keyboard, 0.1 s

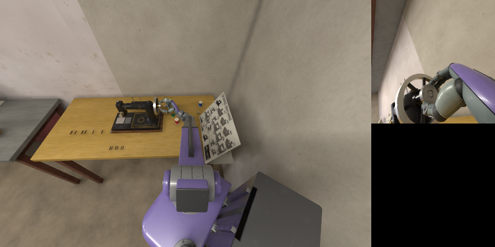R -174 679 694, -100 0 -3, -2 -64 77, 38, tips 16 19 122, 24 73 123, 6 72 123, -8 29 64, -17 31 56. Base. Head -55 52. Camera 1670, 0 79 61, 100 0 0

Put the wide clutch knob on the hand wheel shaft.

> f1 w1 k2 x15
